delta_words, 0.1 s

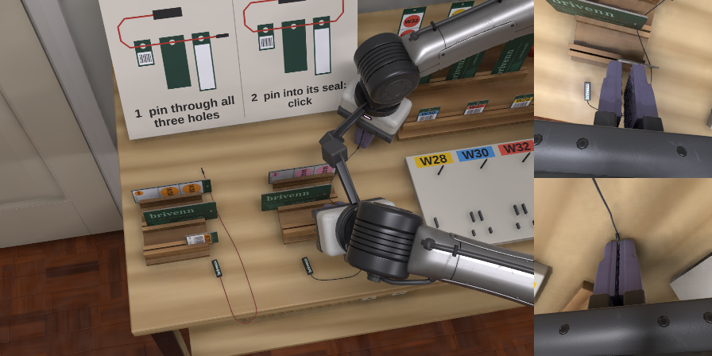R 175 869 534, 0 100 0, -82 0 57, 1. L 109 793 353, -18 83 52, 97 6 24, 7. Base. Camera 884, 1 89 46, 100 -2 0

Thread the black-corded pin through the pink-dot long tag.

R open 15 L left 10 down 1 near 7 tipaway 1 tipright 1 open 39 B500500500
